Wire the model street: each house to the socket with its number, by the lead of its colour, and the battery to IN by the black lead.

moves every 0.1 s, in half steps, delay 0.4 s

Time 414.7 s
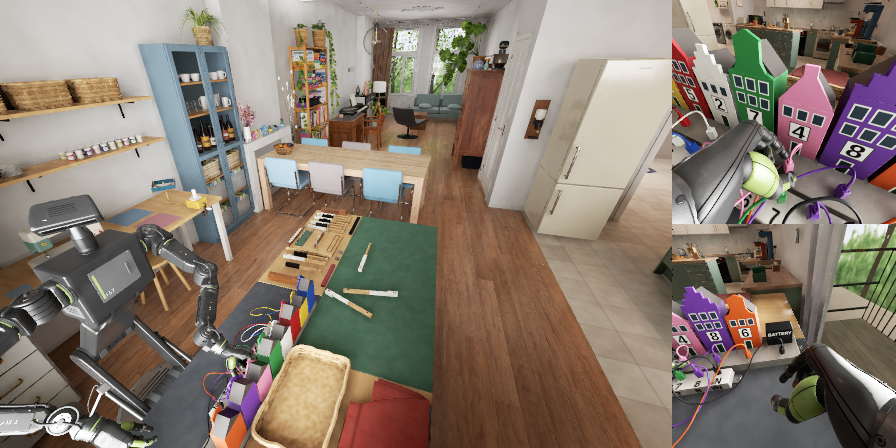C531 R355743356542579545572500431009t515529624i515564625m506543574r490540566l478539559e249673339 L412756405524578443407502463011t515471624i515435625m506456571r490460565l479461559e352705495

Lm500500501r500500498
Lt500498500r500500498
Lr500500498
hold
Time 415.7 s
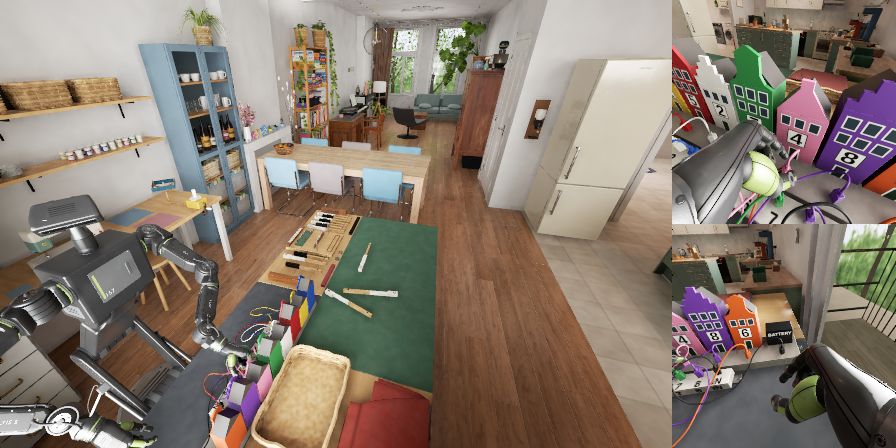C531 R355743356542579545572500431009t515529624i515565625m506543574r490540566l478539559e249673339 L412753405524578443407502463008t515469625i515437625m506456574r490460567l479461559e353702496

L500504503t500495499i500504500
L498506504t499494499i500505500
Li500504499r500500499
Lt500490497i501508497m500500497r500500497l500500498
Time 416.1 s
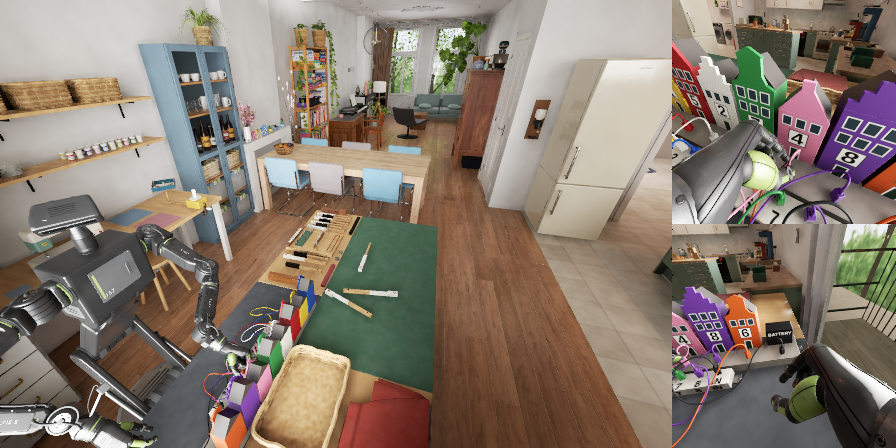C531 R355743356542579545572500431009t515529624i515564625m506543574r490540566l478539559e249673339 L412752406524578442407502463000t515462625i516442625m506456574r490460567l479461559e354702496

Li502509497
Lm500500497r500500497l500500497
Lt500491497m500500497r500500497
Lm500500497r500500497l501499498
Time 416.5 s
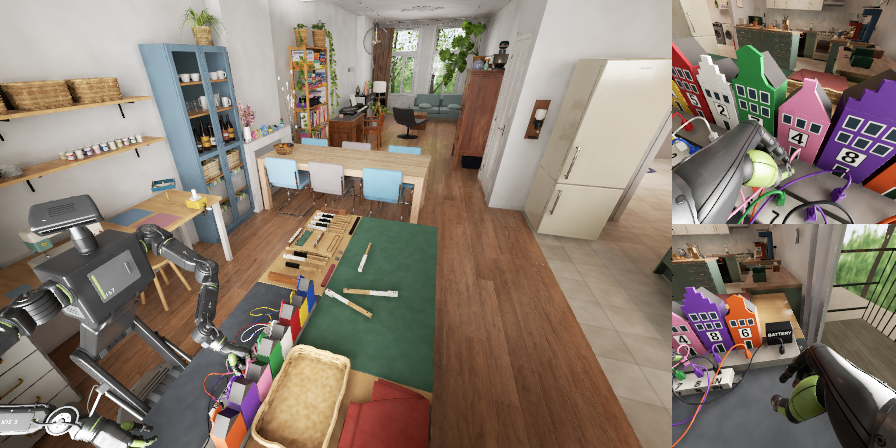C531 R355743357542579545572500431009t515529624i515564625m506543574r490540566l478539559e249673339 L412753406525578442407502463000t516459625i516444626m506456574r490460566l479461559e354703496

Lm500500497r500500497l501499498
Lm500500497r500500497l500499498
Lm500500497r500499498l500500498
L499506506m500500499l500500499
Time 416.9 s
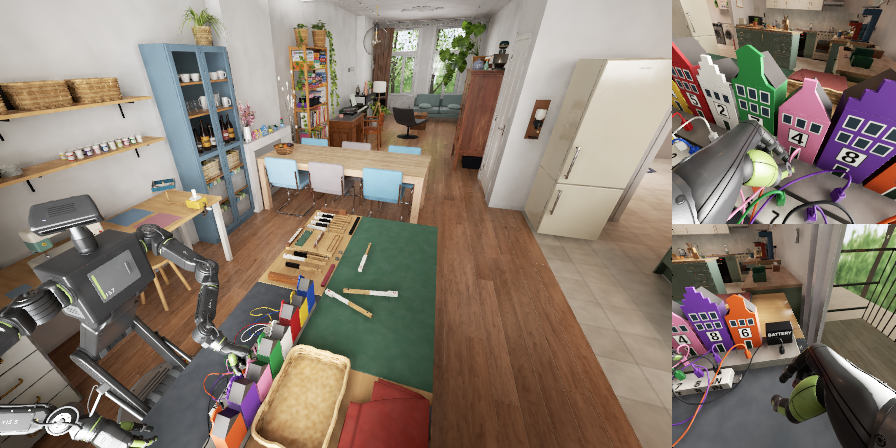C531 R355743356542579545572500431009t515529624i515565625m506543574r490540566l478539559e249673339 L412753406525578442407502463000t517458625i517444626m506456570r490460563l479461556e353703496

L499510506m500500501r500498500l500500501
L498514507m500500502r500499501
L495520507m500500502r500500502
L493528508m500500502l501500501
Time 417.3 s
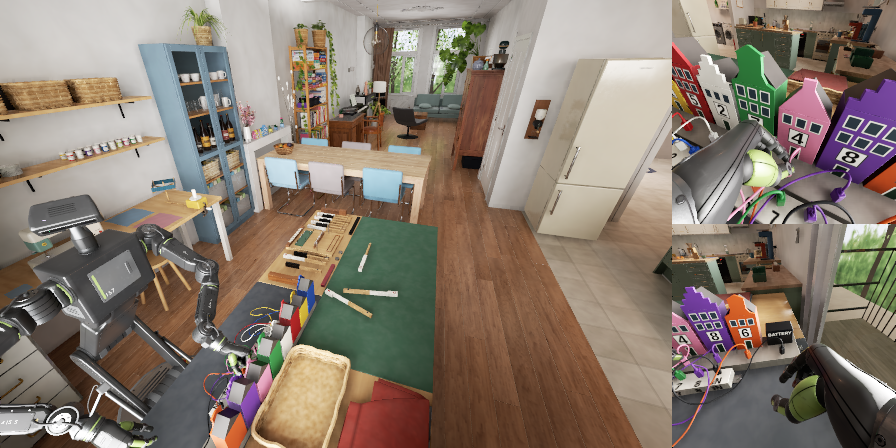C531 R355743356542579545572500431009t515529624i515564625m506543574r490540566l478539559e249673339 L412753406525578442407502463000t517458625i517444626m506456566r490460559l479460553e353703496

L493534508t499490497
L495536509t498489497i501512496
L495532507t497491497i500510496
L495534507
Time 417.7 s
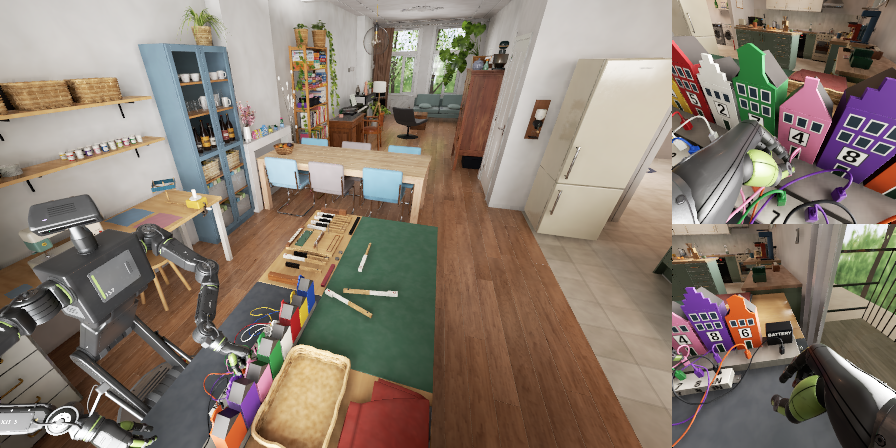C531 R355743357542579544572500431009t515529624i515564625m506543574r490540566l478539559e249673339 L412753406525577442407503463000t517458625i517443626m506456568r490459560l478460555e353703497

hold
L498526504
L501512502
L503500500
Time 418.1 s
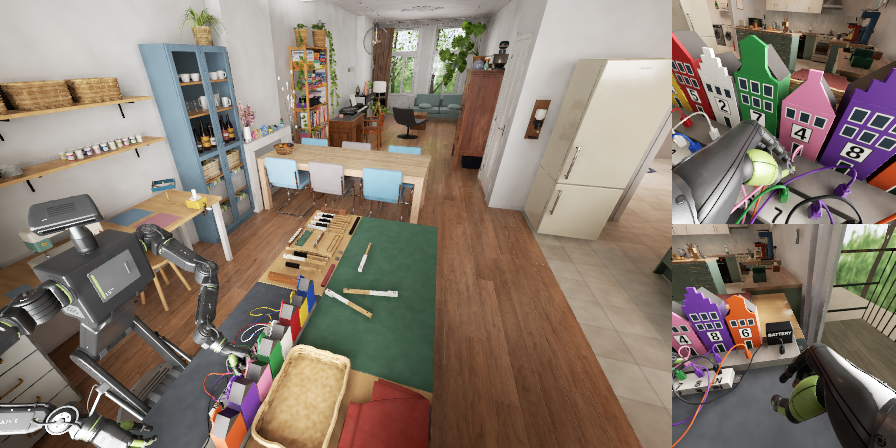C531 R355743357542579544572500431009t515529624i515564625m506543574r490540566l478539559e249673339 L411755407526577441407503463000t518457625i516444626m506456569r490459561l479460555e353705497

L503490500
L503488500e503488495
hold
hold
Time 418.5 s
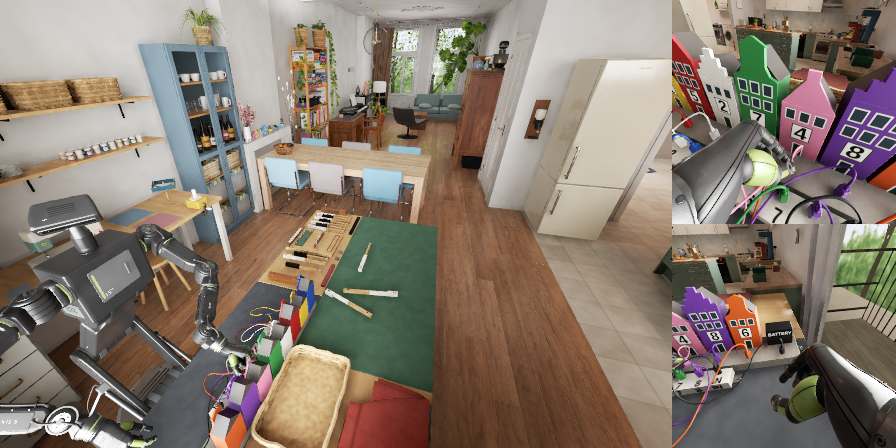C531 R355743357542579545572500431009t515529624i515564625m506543574r490540566l478539559e249673339 L411755406525578442407503463000t518458625i516445625m506456569r490459561l479460555e353705497

hold
hold
Lt502495498i501504499m500501501r500500501l500500501
Lt502503500i500498500m500500502r500500502l500500502
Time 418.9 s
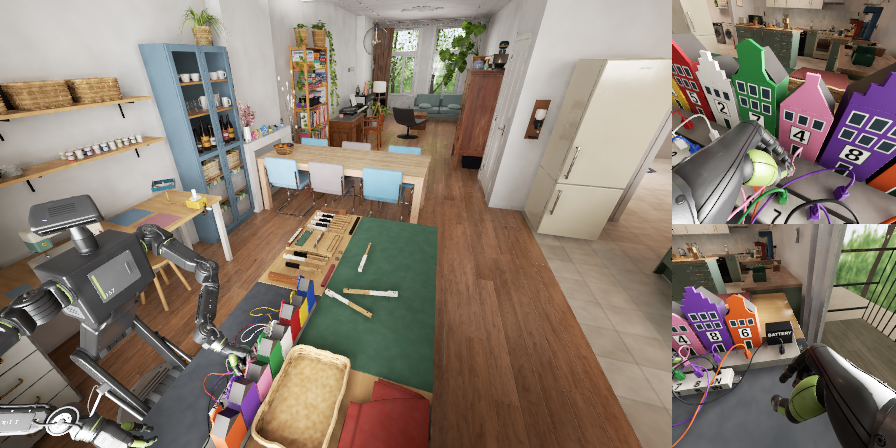C531 R355743356542579545572500431009t515529624i515564625m506543574r490540566l478539559e249673339 L412754406524578443407502463000t514457624i516447625m506456569r490459561l479460555e353703497

L498496501t501511500i499491500m500500502r500501503l500502503
Lt501513500i498489500m500500505r500501503l500502503
Lt500512500m500501503l500501502
Lt500506500m500500502r499500502
hold
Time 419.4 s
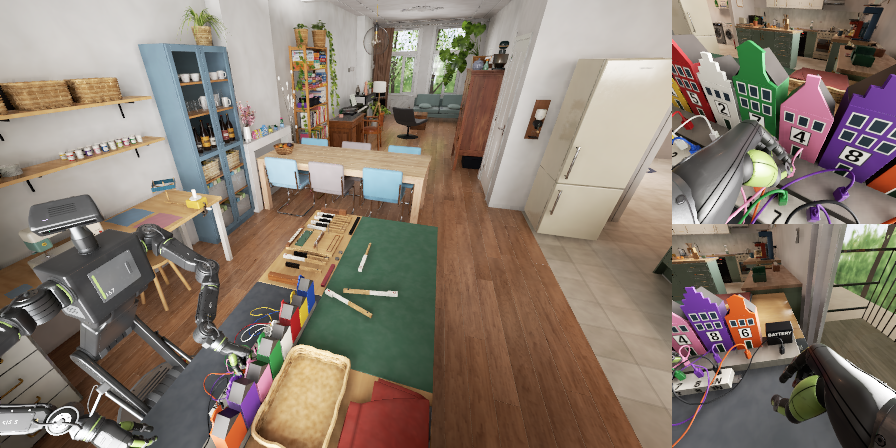C531 R355743356542579545572500431009t515529624i515564625m506543574r490540566l478539559e249673339 L412754406524578443407502463000t514458624i517446625m506456570r491459563l479460557e353703497

Lr500500501
hold
hold
hold
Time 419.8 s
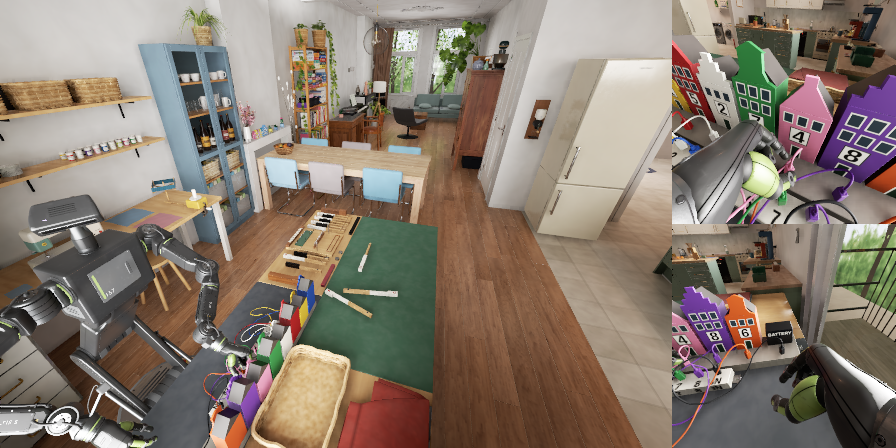C531 R355743356542579545572500431009t515529624i515565625m506543574r490540566l478539559e249673339 L412754406524578442407502463009t515471624i515436625m506456574r490460566l479461559e353703497

hold
L500496503
L500494500
L502490499
L502488499
L500488500
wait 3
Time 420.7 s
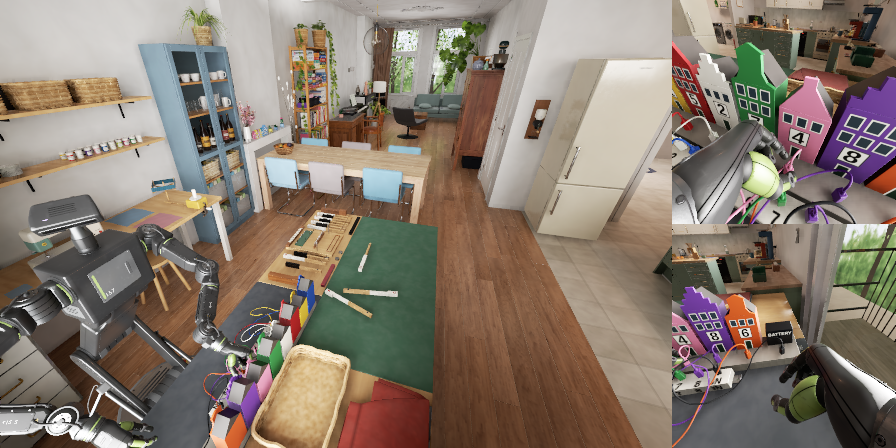C531 R355743356542579545572500431009t515529624i515564625m506543574r490540566l478539559e249673339 L412753406524578443407502463010t515471624i515436625m506456574r490460566l479461559e353703496

L500498500t500495500i500504500
L500498497
Li500504500
Lt500496500i500504500
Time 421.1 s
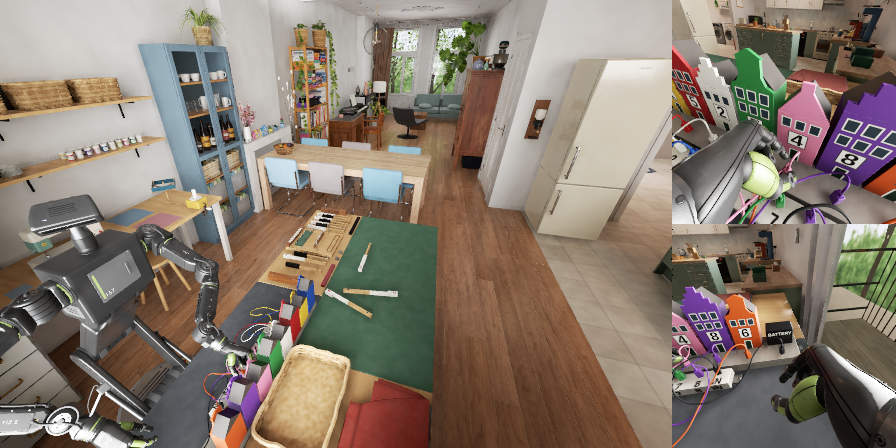C531 R355743356542579545572500431009t515529624i515564625m506543574r490540566l478539559e249673339 L412752405524578443407502463010t515471624i515436625m506456574r490460566l479461559e354702496

L498500504t500496500i500504500
L498502504t500496500i501504500
L497504505t500496500i501504500
L495504507t500496500i501504500
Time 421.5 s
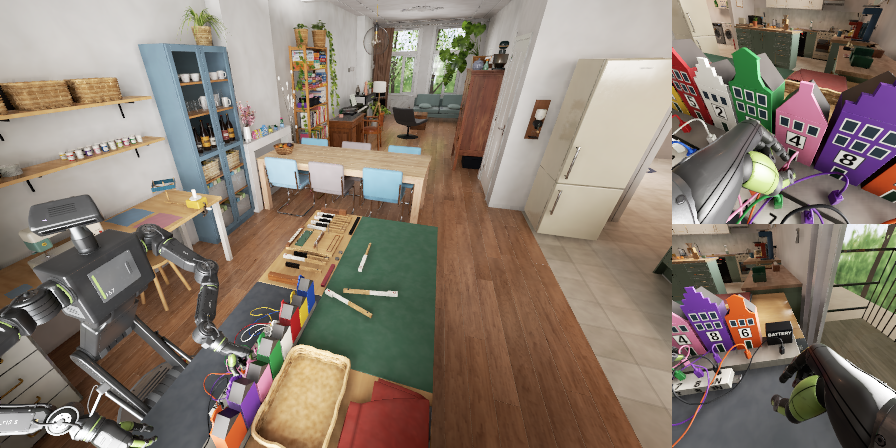C531 R355743356542579545572500431009t515529624i515564625m506543574r490540566l478539559e249673339 L413752405524578443407502463003t515466624i516440625m506456574r490460566l479461559e353702495

L496502508t500496500i500504500
Lt499495500i500505500
Lt499494500i500505499
Lt499492499i500502499
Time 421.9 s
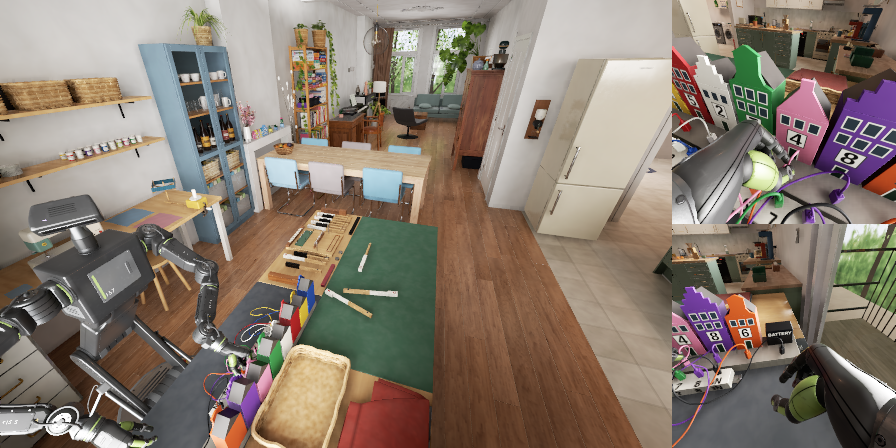C531 R355743356542579545572500431009t515529624i515564625m506543574r490540566l478539559e249673339 L412753405524578442407502463000t515461624i517445626m506456574r490460566l479461559e353702495

Lt500493497i501506498
Lt501489496i502511497m500500498r500499498l500499498
Lm500500497r500500497l501500497
Lm500500497r500500497l501499497
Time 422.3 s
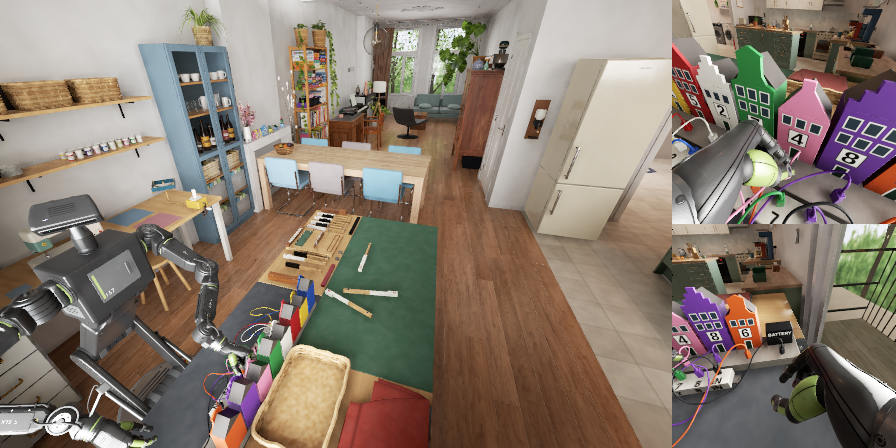C531 R355743357542579545572500431009t515529624i515564625m506543574r490540566l478539559e249673339 L412753405525578442407502463000t515461626i516447626m506456574r490460566l479461559e353703496

Lt501486495i502512495m500500497r500500497l501499498
L498506504t501480492i503519492m500500497r500500497l500500498
L498510504t502476490i504523490m500500497r500500497l500500498
L497514505m500500497r500500497l500500498
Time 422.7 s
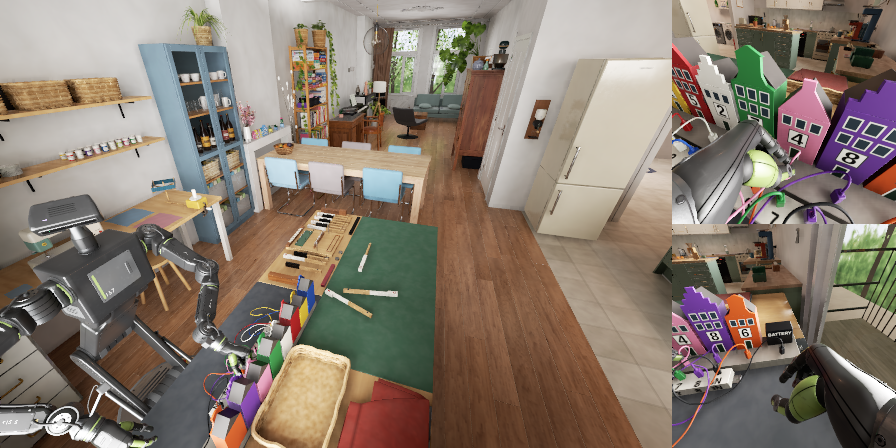C531 R355743356542579545572500431009t515529624i515565625m506543574r490540566l478539559e249673339 L412753405525578442407502463000t516461626i517447626m506456572r490460564l479461557e353703496

L495520507m500500497r500500497l500499498
L495526509m500500497r500499498l500499498
L495532509m500500497r499499498
L495538507t501482494i503517494m500499498r499499499l500499499
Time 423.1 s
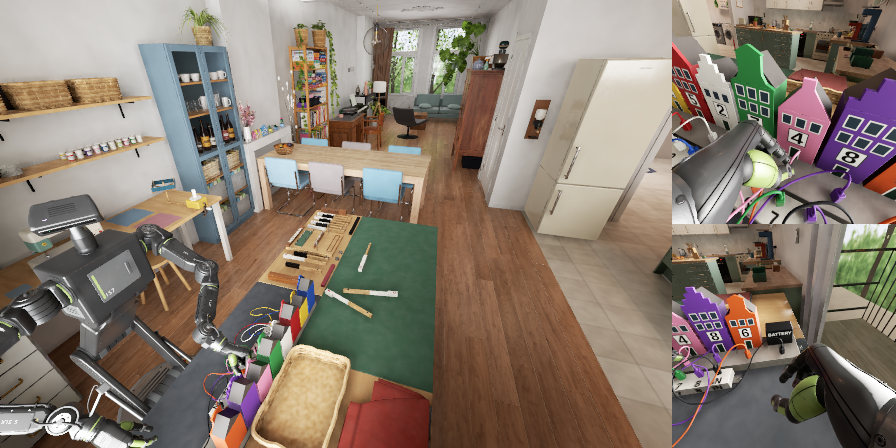C531 R355743357542579545572500431009t515529624i515564625m506543574r490540566l478539559e249673339 L412753405525578442407502463000t515461625i516447626m506456568r490460560l479460554e353703496

L495542507t500488496i502511496m500499500r499499500
L495542507t500489497i502510497m500500503r500499502l500500502
L497538505m500501504r500500503l501501503
L497524502
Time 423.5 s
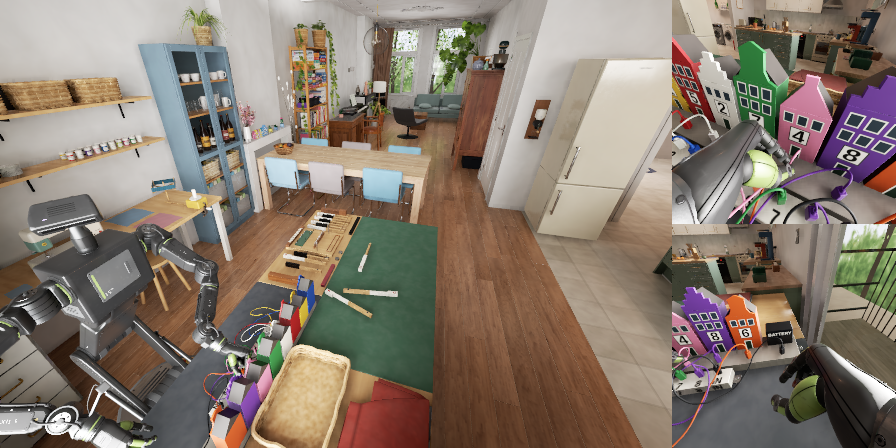C531 R355743357542579544572500431009t515529624i515565625m506543574r490540566l478539559e249673339 L411754406526577441407503463000t516461625i516447626m507456564r490459557l478459552e353704497

L502506499m500500502r500500502l501501502e501492492
L503490495r500500501
L502486496m500500501
L499486498
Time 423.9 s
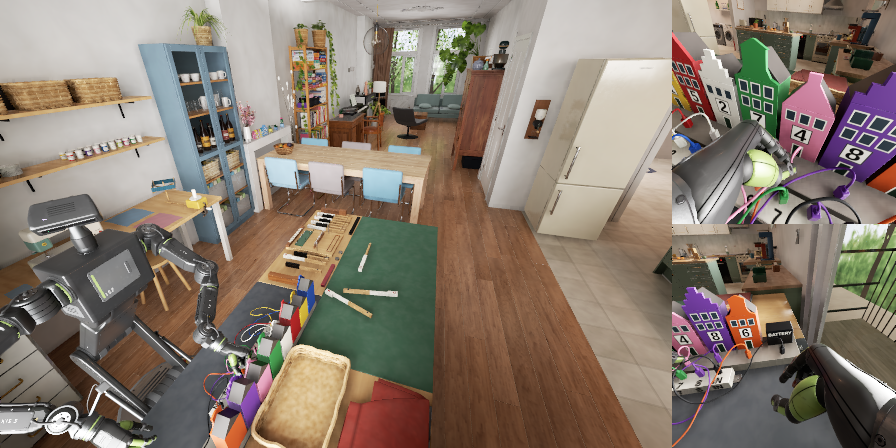C531 R355743357542579544572500431009t515529624i515564625m506543574r490540566l478539559e249673339 L411756407526577442407503463000t519459625i518447626m507456567r490459560l479459554e353705497

hold
hold
Lt502492497i501509497
Lt502491497
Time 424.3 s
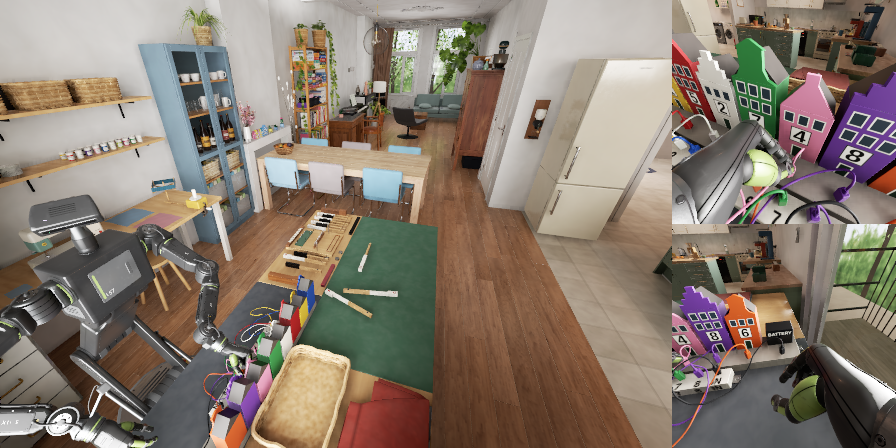C531 R355744356542579545572500431009t515529624i515564625m506543574r490540566l478539559e249673339 L412754406524578443407502463000t515458625i518449626m506456568r490459561l479460555e353703496

Lt502496498i500504498m500500501r500500501l500500501
Lt502505500i499495500m500500504r500501503l500500502
Lt502511500i498485501m500500505r500501505l500501504
Lt501510500i497482501r500501503
Lt500507500i498487498r500500502
Li499497499
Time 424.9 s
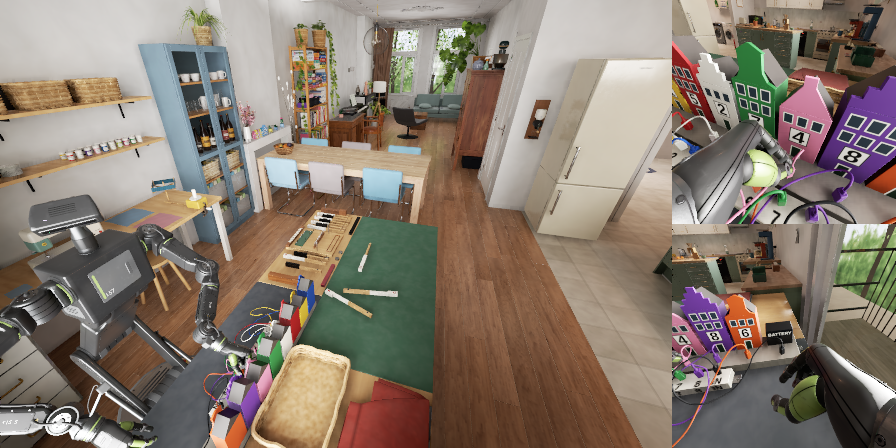C531 R355743356542579545572500431009t515529624i515564625m506543574r490540566l478539559e249673339 L412753406524578443407502463000t513459625i517449626m506456569r490459561l479460556e353703496

Li500502500
Li500502500
hold
hold
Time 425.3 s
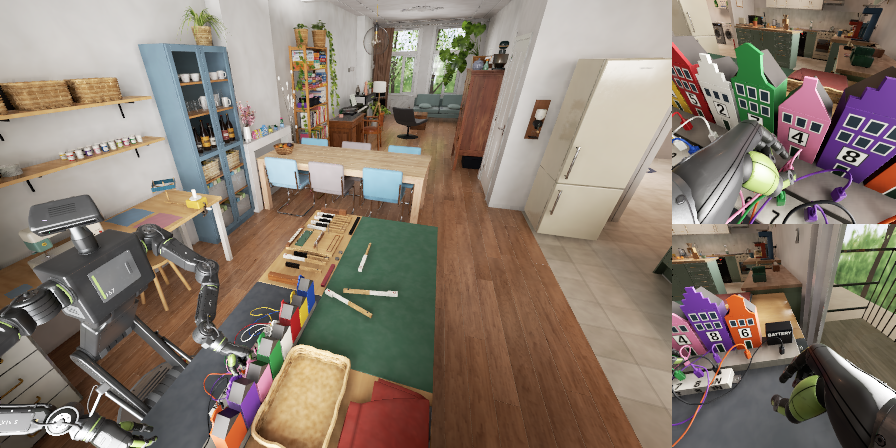C531 R355743356542579545572500431009t515529624i515565625m506543574r490540566l478539559e249673339 L412753406524578442407502463009t515469625i515434626m507456574r490460566l479461559e353703496

hold
hold
L498494501
L500492500
L499488498
L499488498
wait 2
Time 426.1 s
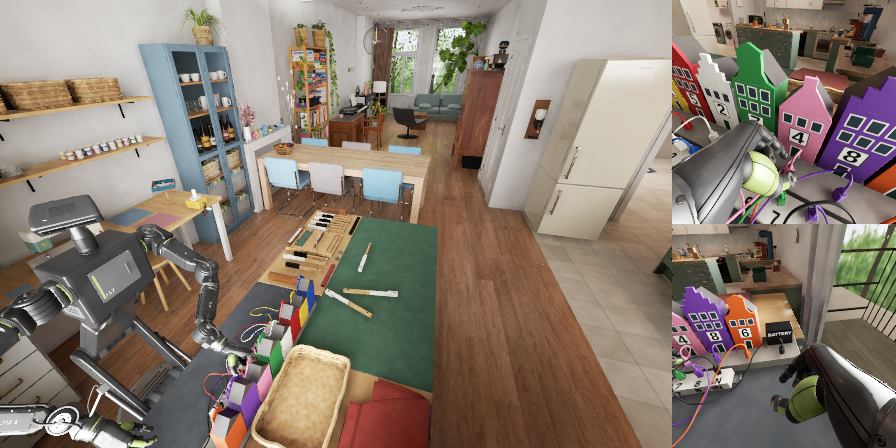C531 R355743356542579545572500431009t515529624i515564625m506543574r490540566l478539559e249673339 L412753406524578443407502463009t515470625i515436625m507456574r490460566l479461559e353703496

hold
L502498499t500494500i500504500
L502498496
Lt500494500i500505500
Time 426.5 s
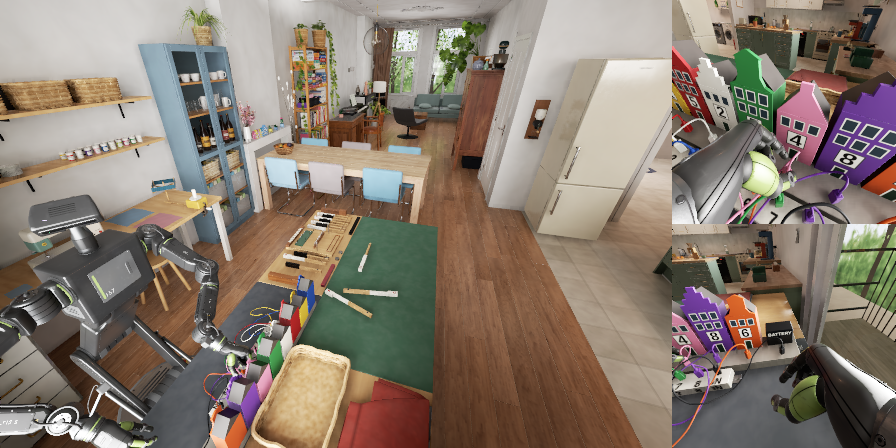C531 R355743356542579545572500431009t515529624i515564625m506543574r490540566l478539559e249673339 L412752405524578443407502463009t515470625i515436625m507456574r490460566l479461559e354702496

L498498501t500494500i500505500
L500500503t500495500i500505500
L498504504t500494500i500505500
L496504508t500494500i501505500
L496504511t500494500i501506500
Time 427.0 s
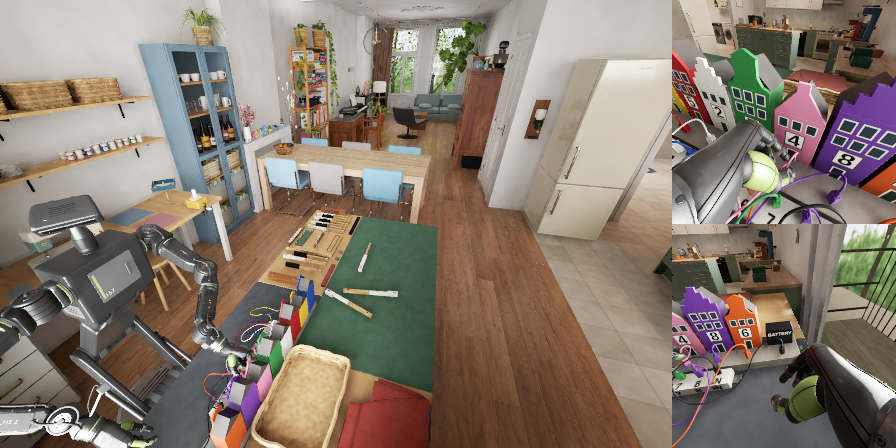C531 R355743356542579545572500431009t515529624i515564625m506543574r490540566l478539559e249673339 L412752404524578442407502463002t515465625i516440625m507456574r490460566l479461559e353702495

R500498503 L497504510t500498499i501507499
Lt500495498i501505498
L498506504t500488497i502510497m500500499r500500498l500500499
Lt500485496i502511496m500500497r500500497l501500497
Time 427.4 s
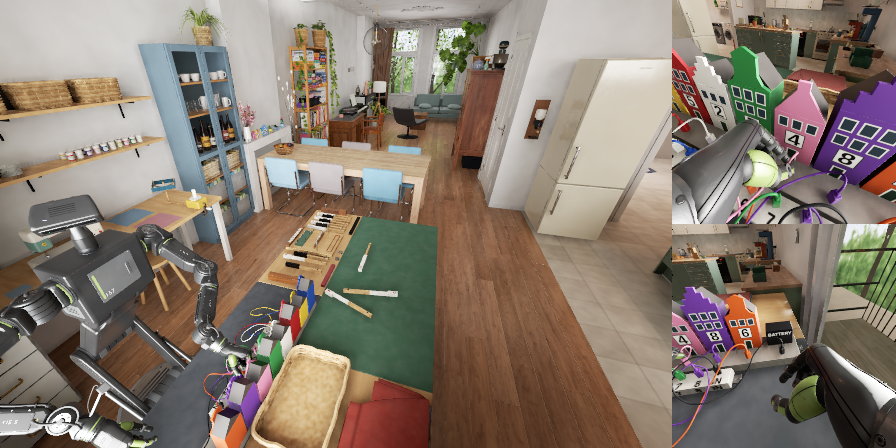C531 R355743356542579545572500431009t515529624i515564625m506543574r490540566l478539559e249673339 L412752404524578442407502463000t515459625i516444626m507456574r490460566l479461559e353702495

Li501512496r500500497
Lm500500497r500500497l501499497
Lm500500497r500500497
Lm500500497r500500497l500500498
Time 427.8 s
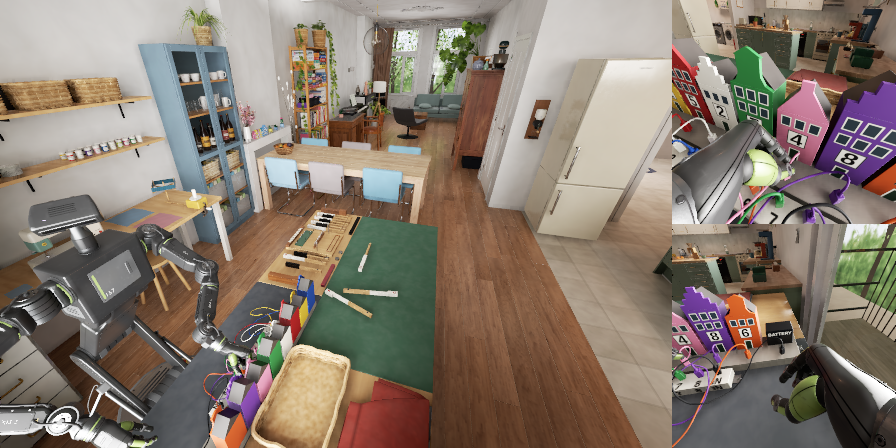C531 R355743357542579545572500431009t515529624i515564625m506543574r490540566l478539559e249673339 L412752405525578442407502463000t516459626i517446626m507456574r490460566l478461559e353703496

Lt500486495i502513495m500500497r500500497l500500498
L498506504t501480492i504519492m500500497r500499498l500499498
L498510507t501475490i504523490m500500497r500499498
L496516508m500500497l500499498
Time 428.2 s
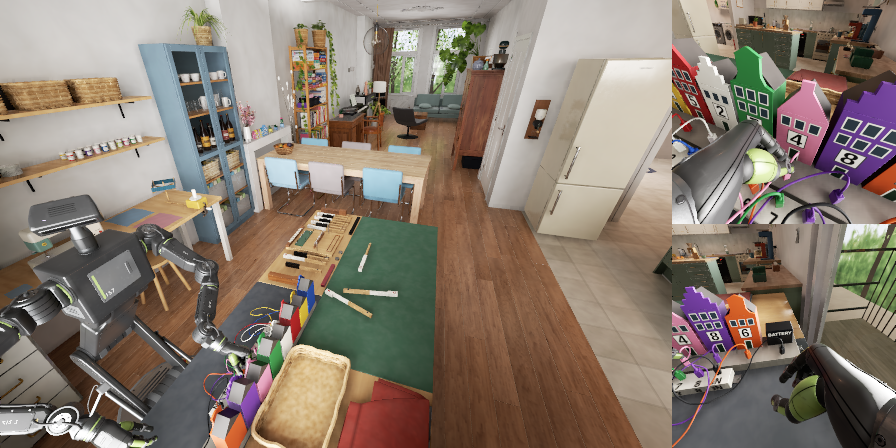C531 R355743357542579545572500431009t515529624i515565625m506543574r490540566l478539559e249673339 L412752405525578442407502463000t516458626i516447626m507456570r490460562l479460556e353703496

L495522507m500499498r500499498
L495526507t501475490m500499498
L493532508l500499499
L495538509r499499499
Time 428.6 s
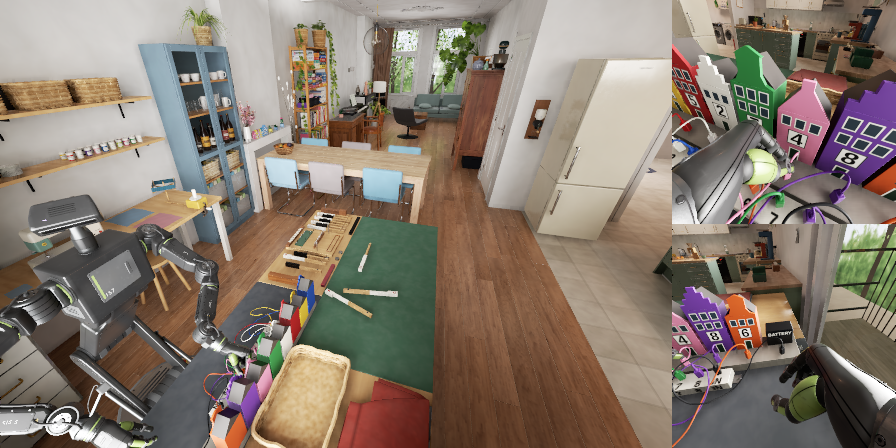C531 R355743356542579545572500431009t515529624i515565625m506543574r490540566l478539559e249673339 L412753405525578442407502463000t516457626i517448626m507456565r490459558l479459553e353703496

L495542509
Lt499482493i502518493
L498536507t498487496i501512496m500500502r500500501l501501501
L499524506t498489496i501510496m500501504r500501503l501501502
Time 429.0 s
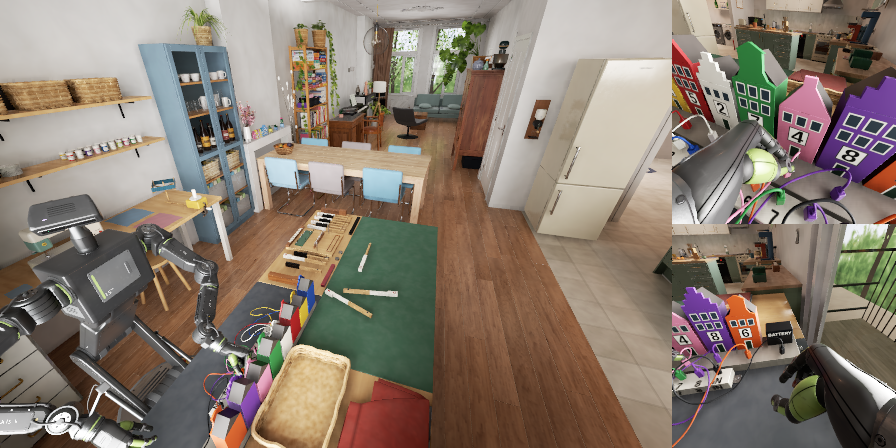C531 R355743357542579544572500431009t515529624i515564625m506543574r490540566l478539559e249673339 L411754406525577441407503463000t518457626i518448626m507455563r490458557l478458551e353704496

L501510504m500501504r500501503l501501503e501492494
L502500503t497487496i500510496m500501503r500501503l500501503
L501494502i501511496m500500502
L500494503m500500502
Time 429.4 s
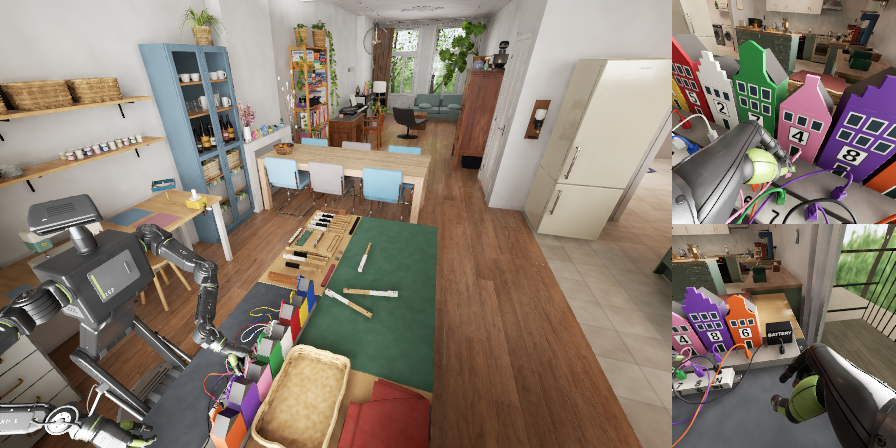C531 R355743357542579544572500431009t515529624i515564625m506543574r490540566l478539559e249673339 L412754406526577441407503463000t518458626i518448626m507455564r490458557l478459552e353704496

Lr500500501
Ll501500501
hold
hold
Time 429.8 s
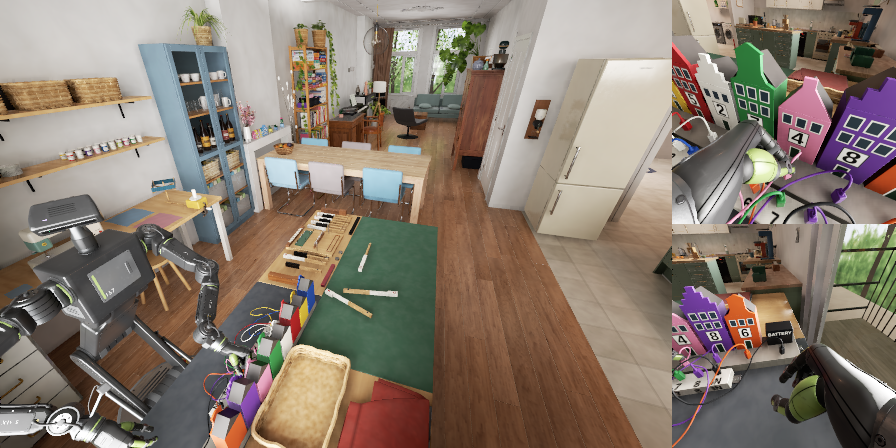C531 R355744356542579545572500431009t515529624i515564625m506543574r490540566l478539559e249673339 L412753406524578442407502463000t517459626i517449625m507456568r490459561l478460555e353703496

Rt500499500i500501500
Lt499492497i500505498m500500501r500500501l500500501
Lt499503499i499494500m500500504r500500502l500500502
Lt499511498i498486500m500500505r500501503
Lt499512498i498482500r500501503l500500502
Lt499510498i499489499r500500502
Lt499504500i499497500
